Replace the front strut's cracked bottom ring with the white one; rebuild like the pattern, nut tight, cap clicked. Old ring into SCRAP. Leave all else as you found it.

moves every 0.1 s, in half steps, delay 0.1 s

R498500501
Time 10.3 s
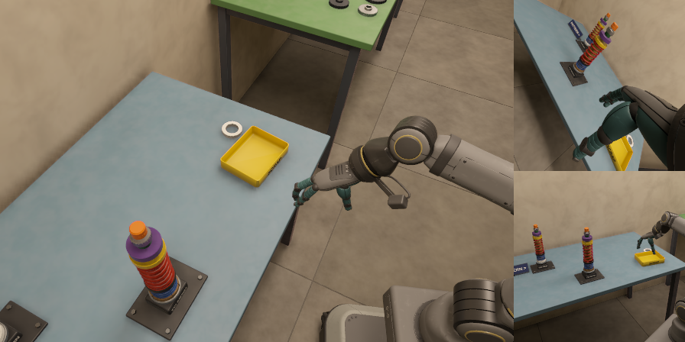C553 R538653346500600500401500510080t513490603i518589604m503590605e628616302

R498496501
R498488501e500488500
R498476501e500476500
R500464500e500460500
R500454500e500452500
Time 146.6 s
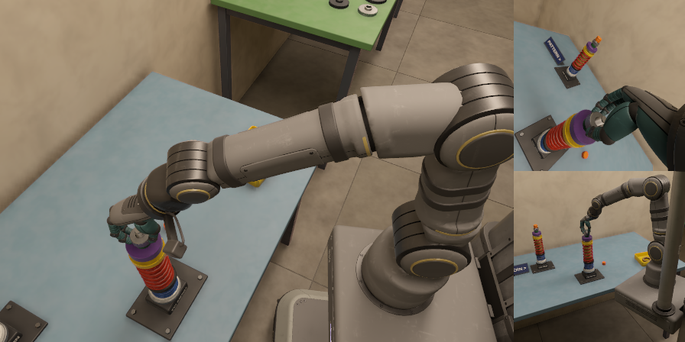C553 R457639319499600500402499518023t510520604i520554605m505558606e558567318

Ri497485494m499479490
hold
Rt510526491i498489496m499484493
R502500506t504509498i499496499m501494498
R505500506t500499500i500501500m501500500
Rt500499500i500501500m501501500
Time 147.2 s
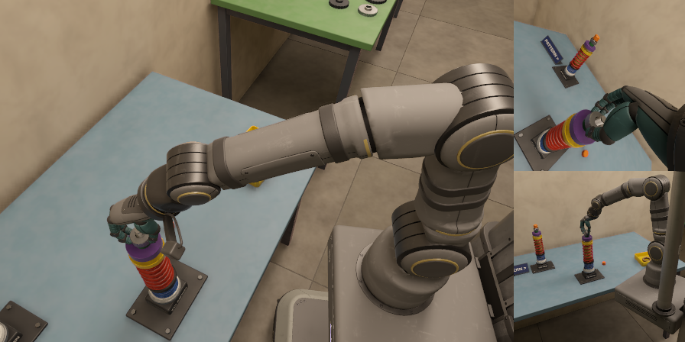C553 R457639319499600500402499519026t510519604i521555605m505560606e558566318

Rt501498500i500502500m500501500
R502500506t501498500i500502500m500501500
Rt501495500i499506500m499504500
R501498504t501492500i499512500m499510499
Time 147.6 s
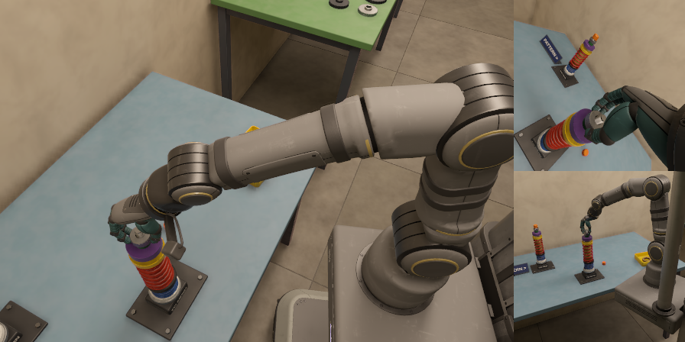C553 R458639319499600500402499520033t511516604i521560605m505563606e558566318

Rt501491500i499515499m500511499
Rt501494500i499509499m500505499
R498496501i500502500
R498476501499496498500
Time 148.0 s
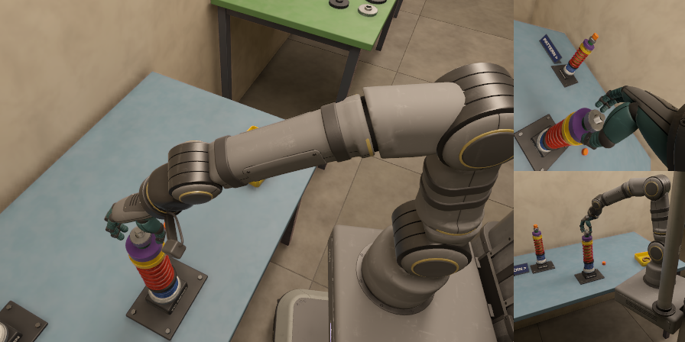C553 R458639320499600500402499520051t512508604i520572605m505572605e558566318

R498452504499494498500
R497432505500492500500
R497428512500492500500
R494438538500488500500
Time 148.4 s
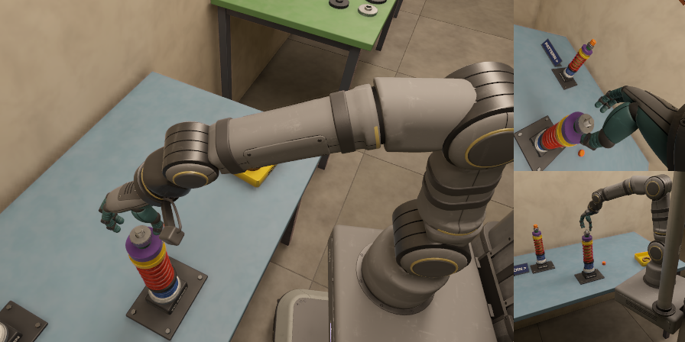C553 R458629320500600500401500516051t512508604i520571605m505571605e561566318

R490454569500486500500
R485476601500484500500
R482494616500484500500
R481506624500484500500
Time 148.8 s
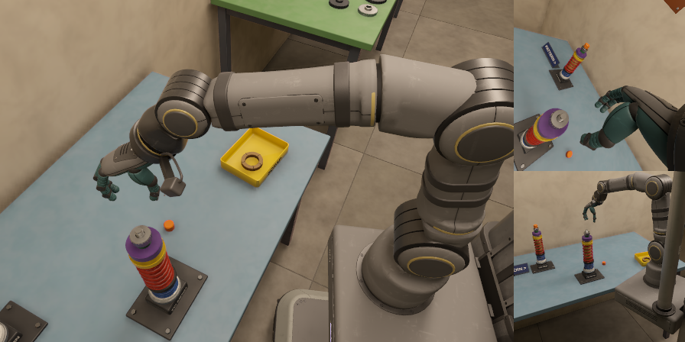C553 R456623335500600500400500507051t512508604i520571605m505571605e558567321

R481514624500484500500
R483530620500484500500
R484550609500484500500
R488578588501484502500
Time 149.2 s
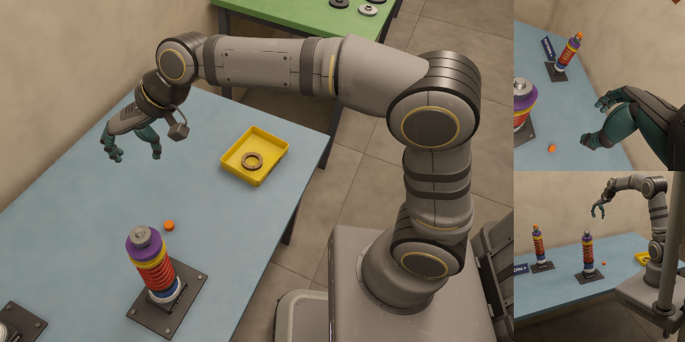C553 R452628356500600499400500497051t512508604i520571605m505571605e549570329

R490598564501486502500
R494614541501490502500
R496622521500492500500
R499624508500492500500
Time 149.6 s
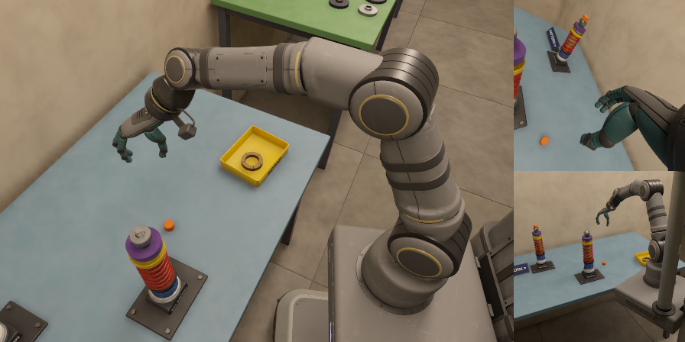C553 R451647365500600500401500489051t512508604i520571605m505571605e543576337

R501626504500492500500
R500624503500492500500
R500626503500492500500
R498622504500492500500
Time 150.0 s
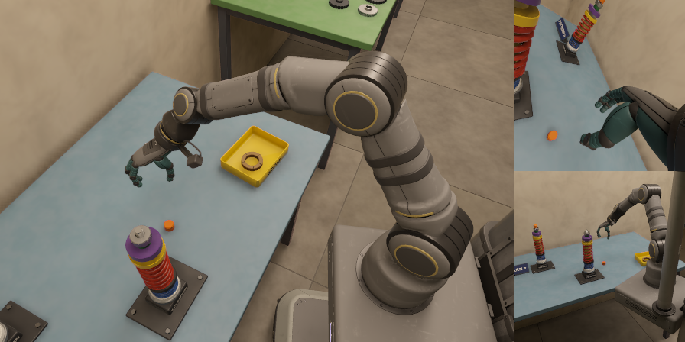C553 R451669366500600500401500484051t512508604i520571605m505571605e537583344

R498620504500492500500
R500612503501492502500
R500604503501494502500
R501592502500494500500
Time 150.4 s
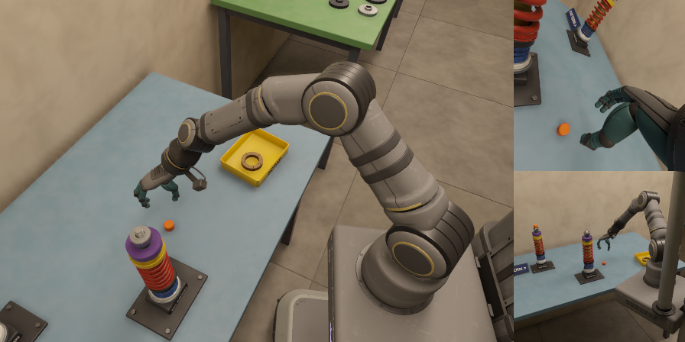C553 R451690367500600500402500480051t512508604i520571605m505571605e533593353

R500578500500494500500
R500550500500494500500
hold
hold
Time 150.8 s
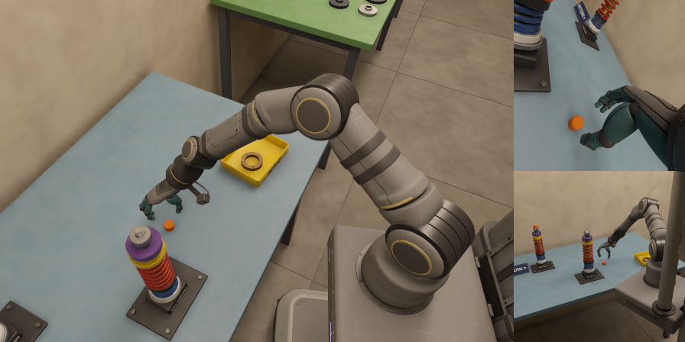C553 R451701367500600500403500476051t512508604i520571605m505571605e530601358

hold
R504518492t500504500i500497500m500497500
R506536485t500506500i500495500m500495500
R508548484i500495500
R504544489t500505500i500495500m500495500
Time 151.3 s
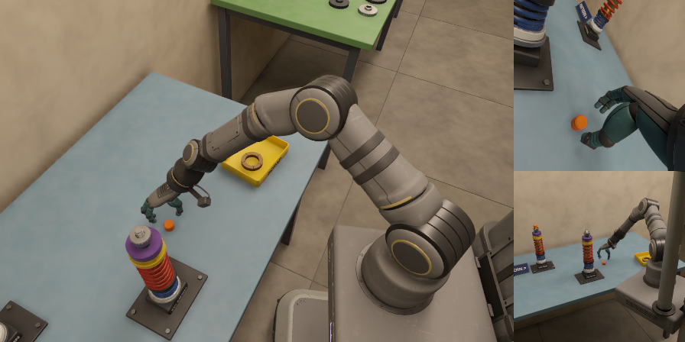C553 R452704365500600500403500476043t512511604i520567605m505568605e530604359

R503534495t500504500i500495500m500495500
R502522499t500504500i500495500m500495500
R500510500t500503500i500495500m500495500
Rt500503500i500495500m500495500
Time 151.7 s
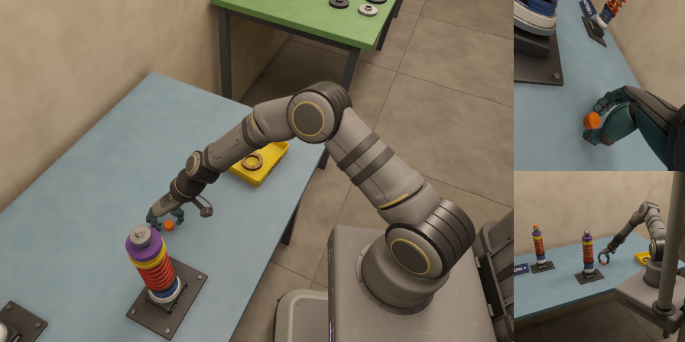C553 R452710364500600500403500476033t513516604i520561605m505562605e530607361

Rt500503500i500495500m500495500
Rt500504500i500495500m500495500
Rt500504500i500495500m500495500
Rt500504500i500494500m500495500
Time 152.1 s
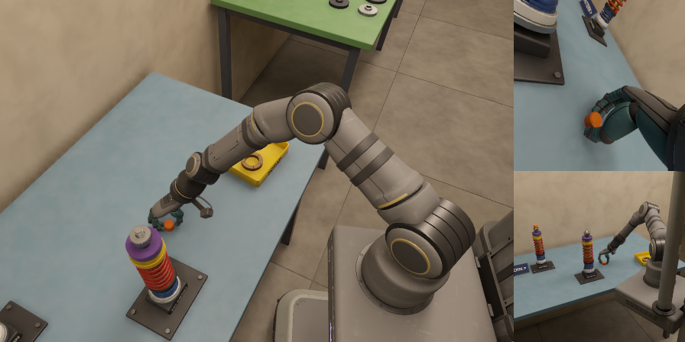C553 R452711364500600500403500476023t513520604i520555605m505556605e530607361

Rt500499500i500499500m500495500
Rt500503499i499498499m500499499
Rt501510498i499496498m500498498
Rt501516496i499493498m500496498
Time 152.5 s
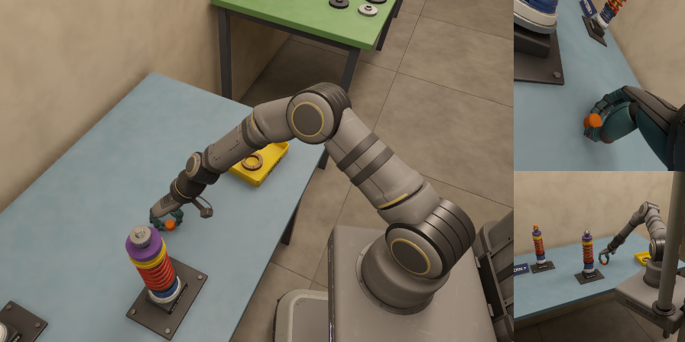C553 R452710364500600500403500476021t513520604i520553605m505553605e530607361

Rm500495498
Ri499492498m500494498
Rm500493498
R500494500t501514496m500493497
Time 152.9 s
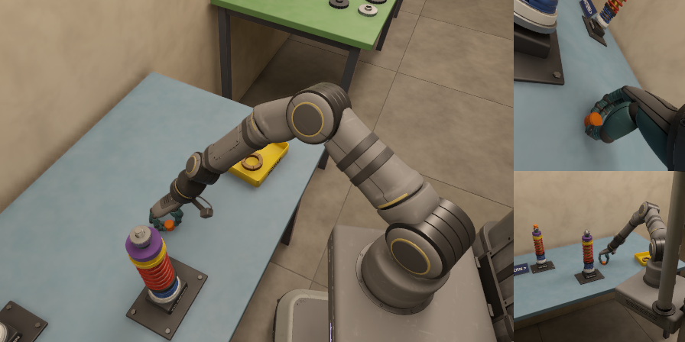C553 R452710364500600500403500476018t513522604i521553605m505553605e530607361

R500472500
R500442500t501515496i498492497
R500410500
R500388500
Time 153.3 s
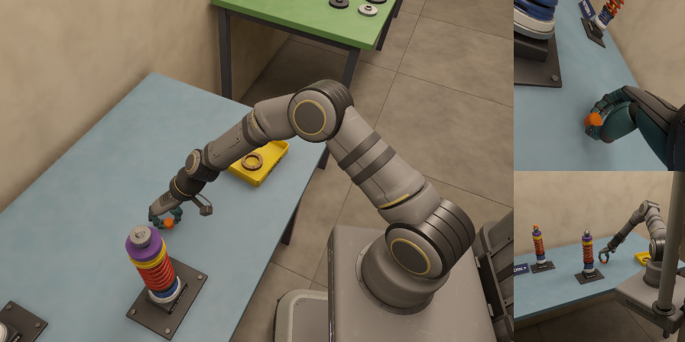C553 R452704364500600500403500476018t513522604i520552605m505553605e531601358

R500376500
R500372500
R501372502
R500372500
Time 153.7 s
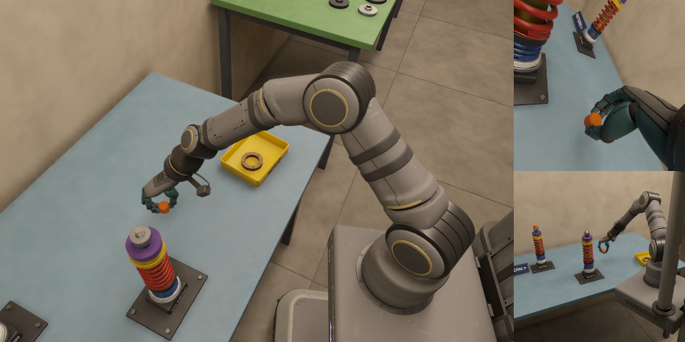C553 R452683364500600500403500476018t513522604i520553605m505553605e536587350

R500372500
R500372500
R500372500
R500372497
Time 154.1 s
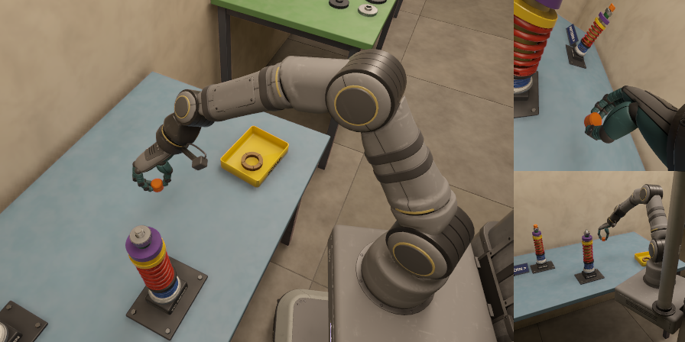C553 R452660364500600500403500476018t513522604i520553605m505553605e541579342

R500374490
R503378478
R505388455
R510402431
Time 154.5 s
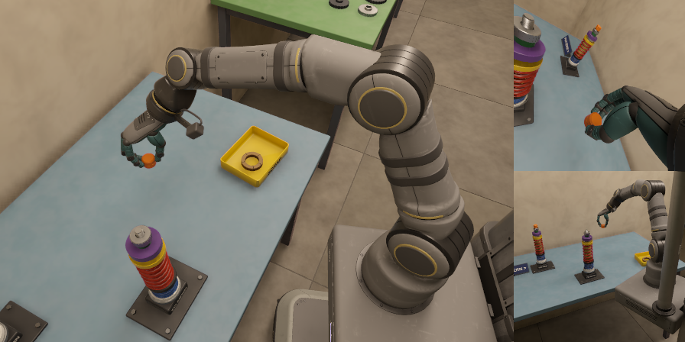C553 R452638362500600500403500476018t513522604i520553605m505553605e546573336

R510424406
R513446390
R514466379
R516480378
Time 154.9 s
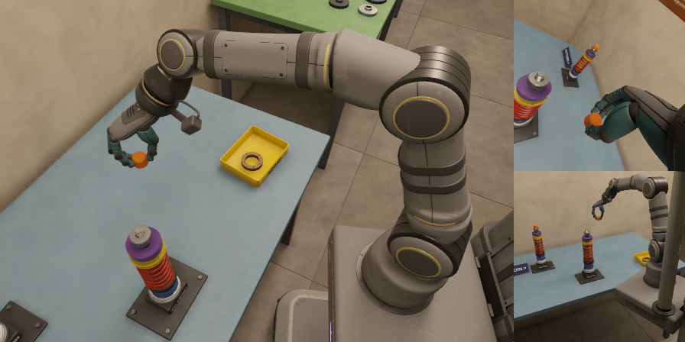C553 R454625345500600500403500477018t513522604i520553605m505553605e553569327

R516492381
R513506390500500500500
R509528421
R505546455
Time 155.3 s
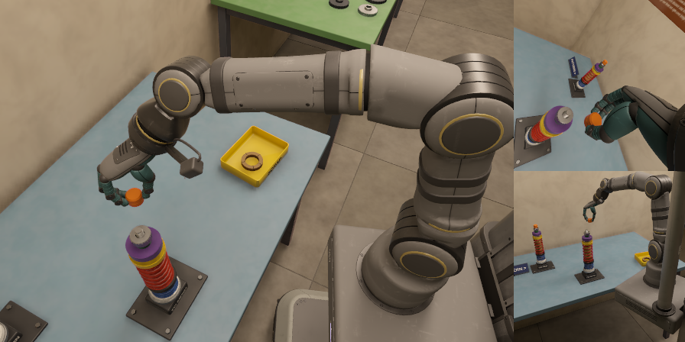C553 R457624324500600500403500477018t513522604i520553605m505553605e559566321

R502540483
hold
hold
hold
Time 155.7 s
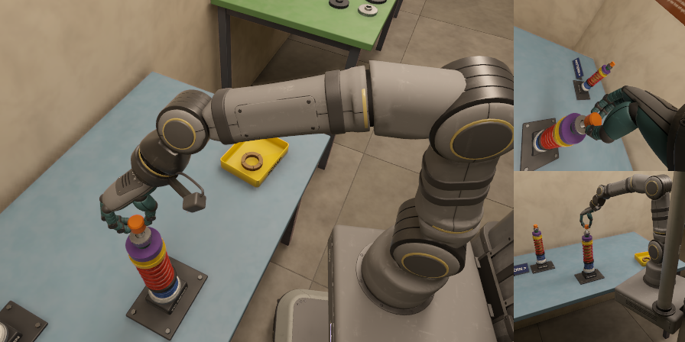C553 R458630320500600500403500477018t513522604i520553605m505553605e559566321

hold
R498504501
R497508500
R497512500497500500500
R497514500
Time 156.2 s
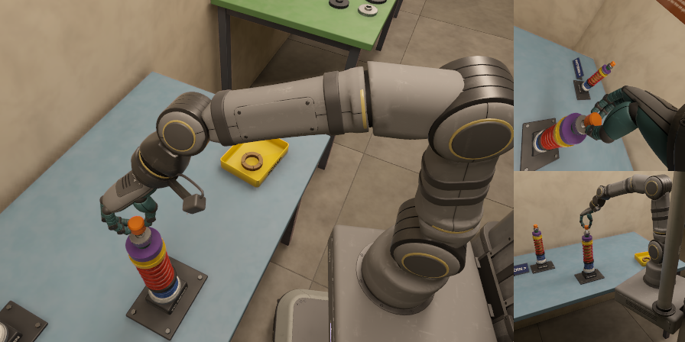C553 R457631320500600500403500477018t513522604i520553605m505553605e558567321

R498514501
R498514501
R498512501
R498512501
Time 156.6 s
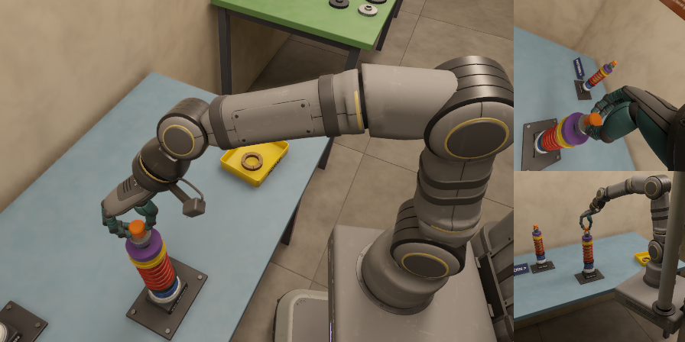C553 R457633320500600499403500477018t513522604i520552605m505553605e557567321

hold
hold
R498500501
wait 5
R498500501t501509498i499496499m500497499
R498498501t500501500i500499500m500499500
Rt500499500i500501500m500501500
Rt500499500i500501500m500502500
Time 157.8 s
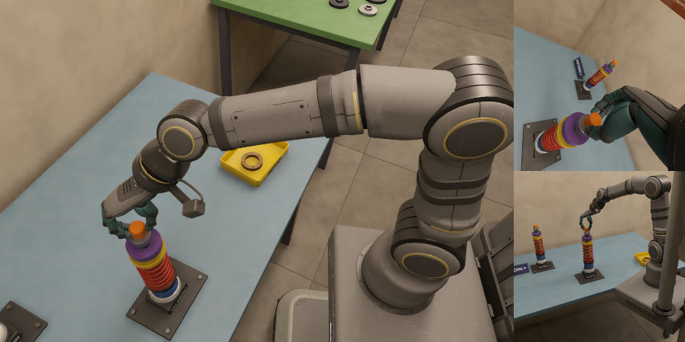C553 R457633320500600499403500477021t513520604i520553605m505553605e557567321

Rt500499500i500502500m500502500
R501498502t500498500i500503500m500503500
Rt500496500i500503500m500503500
Rt500497500i500503500m500503500
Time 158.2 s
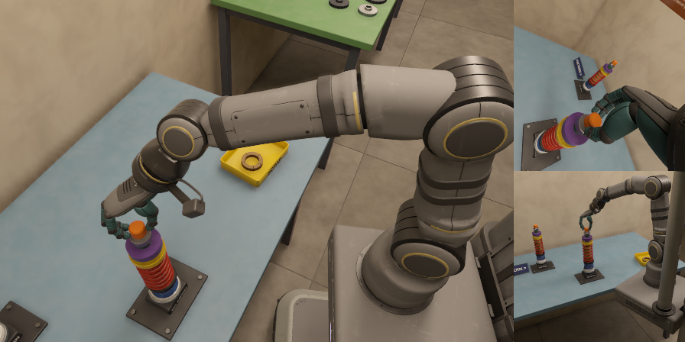C553 R457633320500600499403500477026t513518604i520556605m505557605e557567321

R498492501t500500499i500504500m500503500
R498486501t500501500m500503500
R500474503
R501470504
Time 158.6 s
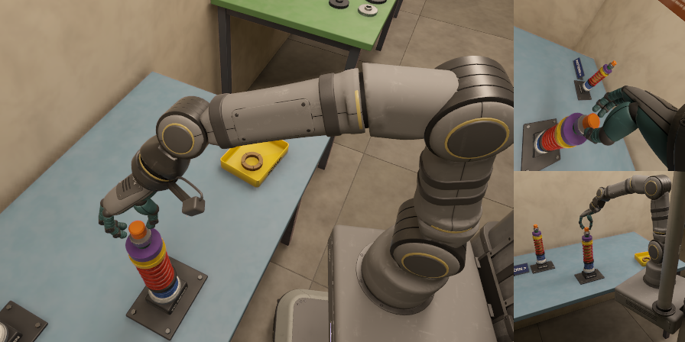C553 R457631320500600499403500477030t513517604i520560605m505560605e558567321

R502478506t500501500
R501490504
hold
R498498501
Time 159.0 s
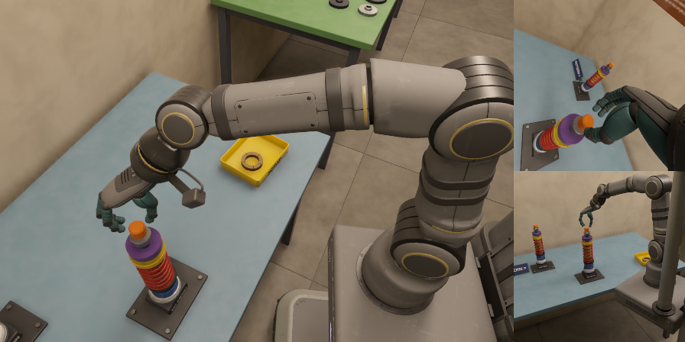C553 R457628321500600499403500477029t513518604i520560605m505560605e559567321

hold
Rt500502500i500497500m500498500
Rt500504500i500495500m500496500
Rt500504500i500495500
Rt500504500i500495500m500496500
Rt500504500i500495500m500496500
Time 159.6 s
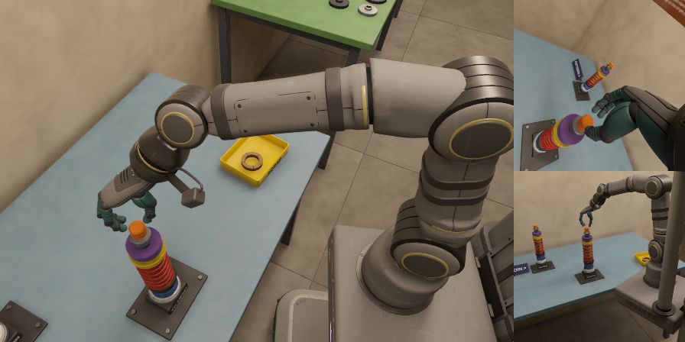C553 R457628321500600499403500477022t513522604i520555605m505557605e558567321

Ri500495500m500496500
Rt500503500i500495500m500496500
Rt500503500i500494500m500496500
Rt500504500i500494500m500496500
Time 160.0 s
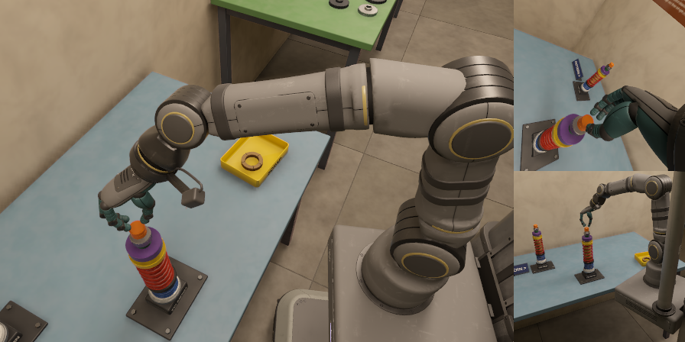C553 R457628321500600499403500477013t513525604i521549606m505552605e558567321

Rt500504500i499494500m500496500
Rt500504500i499495499m500496500
Rt500504500m500496500
Rt499504500i500498500m500495500
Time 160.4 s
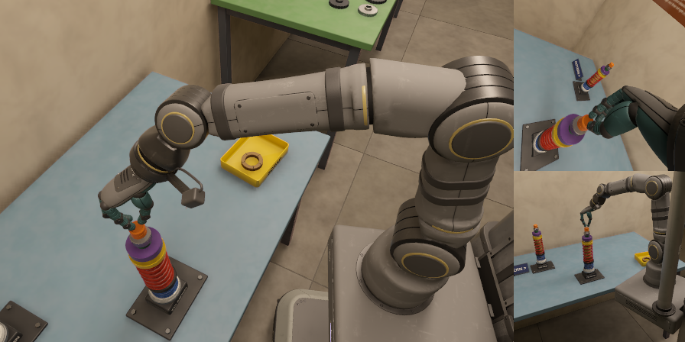C553 R457628321500600499403500477002t513530604i520542605m505547605e558567321

Rt499504500m500495500
Rt500504500
R498504501m500499500
R498508501t501505499i499497499m500498499
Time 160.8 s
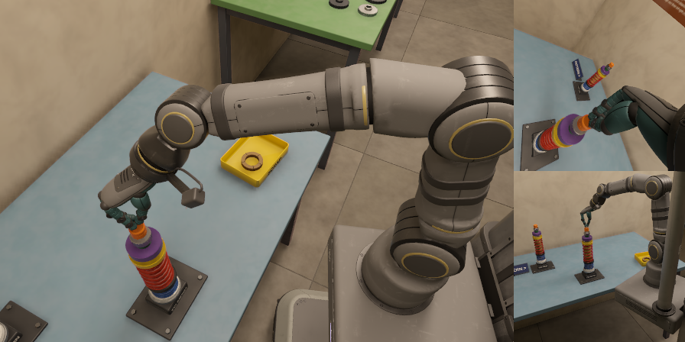C553 R457628321500600499403500477000t513533605i520542606m505542605e558567321

R500514500t501510496i498495498m499495497
R500514500t501510496
R501514502t500503499i500498499m500498499
R498516501t501505498i500497499m500498499
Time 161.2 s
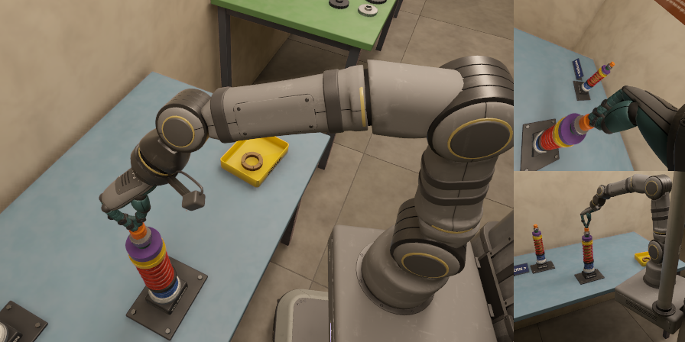C553 R458630321500600499403499477000t512536604i519541605m505541604e558567321

R498522501t501511496i499494498m500495498
R498524501t502515494i498492497m499493497
R498526501
Ri497494497m500494497
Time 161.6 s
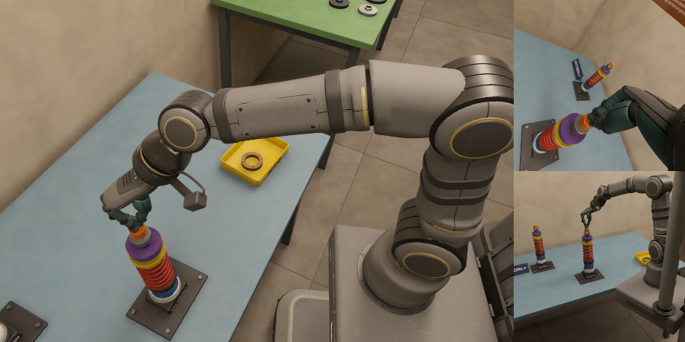C553 R458630321499600499403499477000t513536604i521540605m504539604e558567321

Rt501512495i497495498m501496497
Rt501512495
Rt501513494i498494497m499496497
R497518500t501513495m499496498
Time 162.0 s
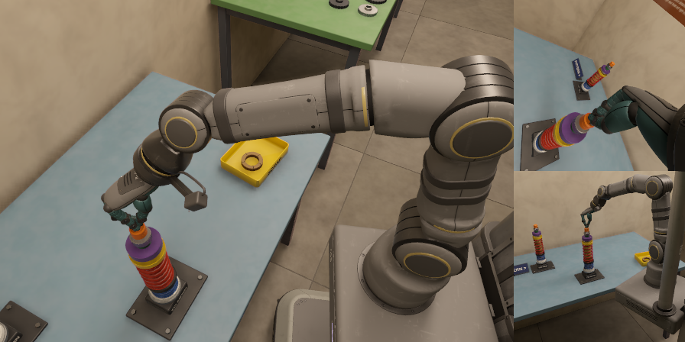C553 R458630321499600499403499477000t513537603i520540605m506539603e558567321

R497496500t500499501i501506502m501508503
R500472503t499473504i504528504m503533505
R504450512t500455500i501545500m503546502
R513438523t500458498i501536498m499535500
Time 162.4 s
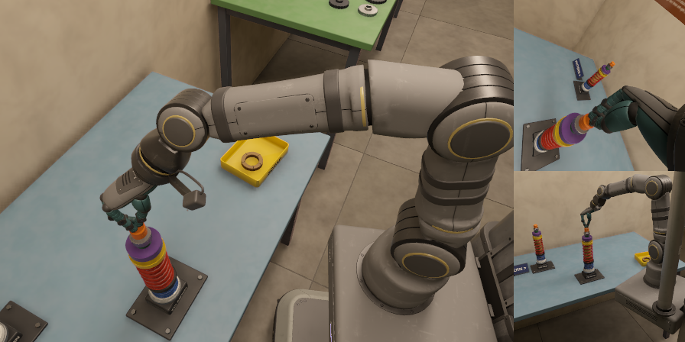C553 R457628321500600499403500477022t512523607i523557609m508559608e559567321

R523450538i497524496m497522497
R527466547
R532480554m499505498
R535488557
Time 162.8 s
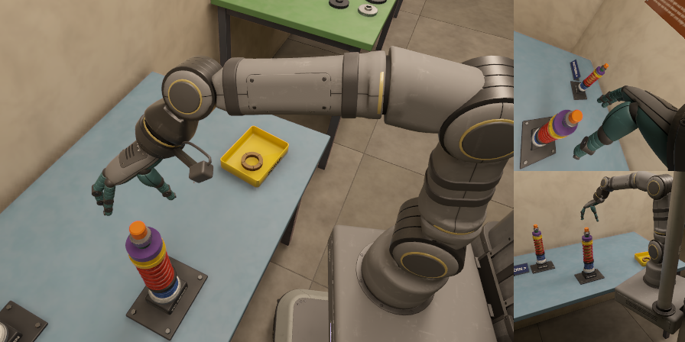C553 R461619327500600499403499477080t513490603i520588605m505588606e563566320

R535490557
R533492558
R532490556
R535492557
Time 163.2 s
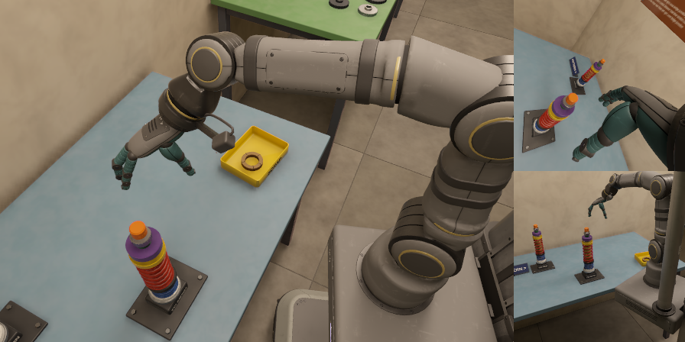C553 R468618337500600499403499477080t513490603i520589604m505589605e566565320

R535492557
R535492557
R532490556
R532490556
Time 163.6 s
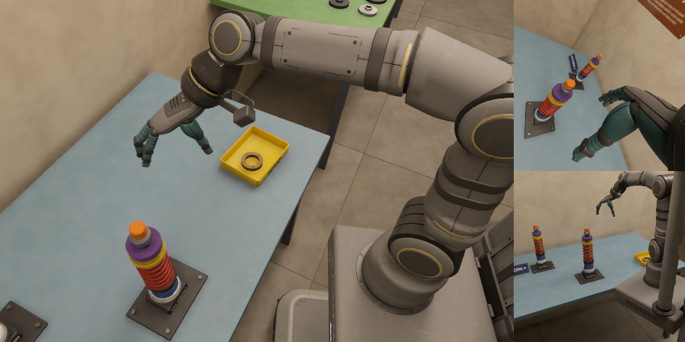C553 R474616347500600499403499477080t513489603i520589604m505589605e568565320

R532490556
R535492557
R532490556
R531492552
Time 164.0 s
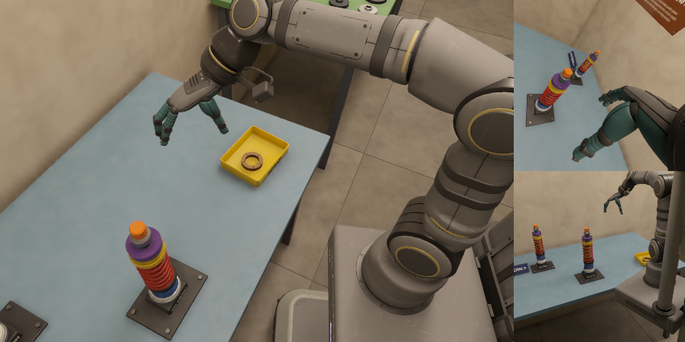C553 R480614357500600499403499477080t513489603i520589604m505589605e568565321

R520494535
R509498518
hold
R498500501
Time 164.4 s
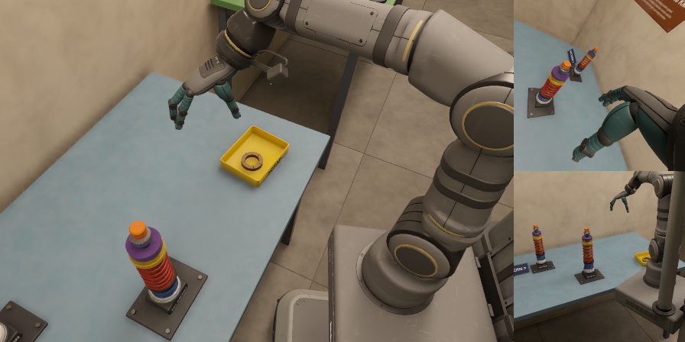C553 R483613363500600499403499477080t513489603i520589604m505589605e567565322

hold
hold
hold
hold
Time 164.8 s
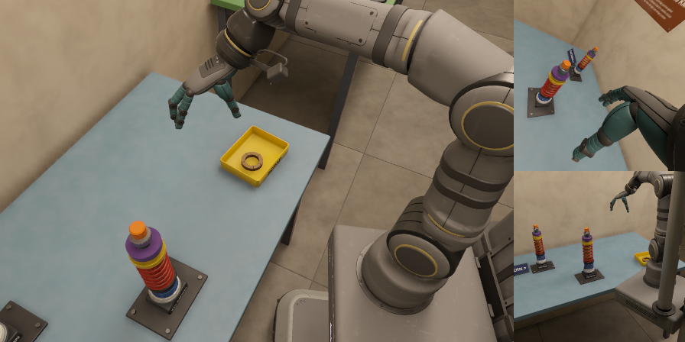C553 R483613363500600499403500477080t513489603i520589604m505589605e568565322

hold
R497500500
hold
